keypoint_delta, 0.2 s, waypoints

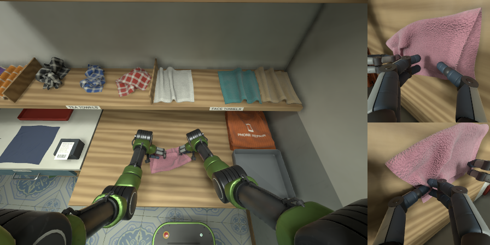R -9 975 461, -56 83 5, -82 -55 -15, 0, tips 0 -7 143, 12 5 144, -12 5 146. L -141 959 427, 52 85 0, -85 52 0, 32, tips 0 25 145, 12 -24 147, -12 -23 146. Base. Head 0 54. Camera 1002, 0 82 58, 100 0 0

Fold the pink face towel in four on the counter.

R500503500t500528482i500479488m500475485 L500500500t500500500i500500500m500499500 B500500500 E500500
